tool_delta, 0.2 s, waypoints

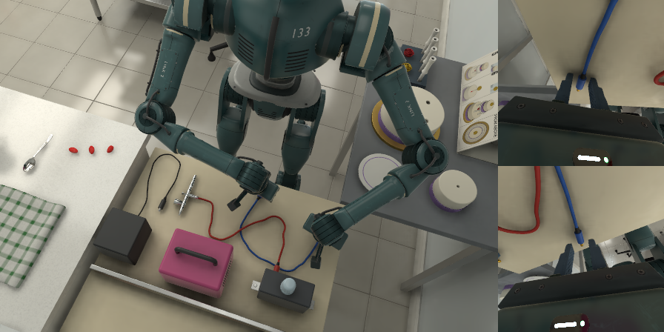R 82 1028 484, 18 94 29, -84 0 54, 29. L 262 1057 363, 19 94 29, -84 0 55, 30. Base. Camera 1071, 4 88 48, 100 -4 0

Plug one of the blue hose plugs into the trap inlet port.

R500500501 L500500500 B500500500
